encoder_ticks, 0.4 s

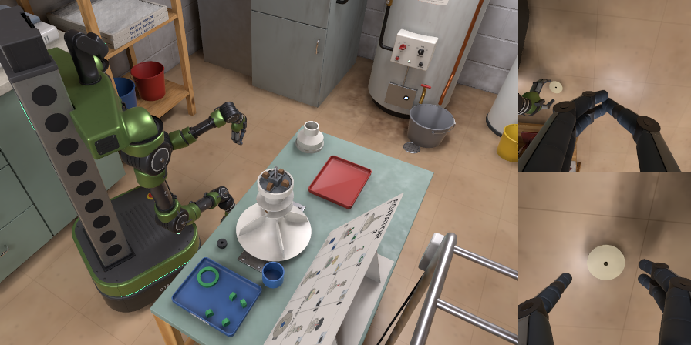R joints -23 0 68 -44 -67 -82, 434 -145 76, 0 0 -100, -55 84 0, 95, tips 0 -56 146, 12 56 147, -12 56 147. L joints -18 24 90 -25 -82 -143, 634 90 388, 0 0 -100, 92 39 0, 0, tips 0 4 144, 12 -4 146, -12 -4 146. Torso joints 96. Base. Camera -186 -1209 1722, 41 57 -71, 81 -59 0
1783,2051,2817,1552,1286,1110,95,0,-56,146,12,56,147,-12,56,147,1844,2316,3074,1762,1113,426,0,0,4,144,12,-4,146,-12,-4,146,96,0,0,2048

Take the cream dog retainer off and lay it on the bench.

1777,2089,2707,1530,1336,1171,95,0,-56,146,12,55,147,-12,56,147,1844,2316,3074,1762,1113,426,0,0,4,144,12,-2,146,-12,-2,146,96,0,0,2048
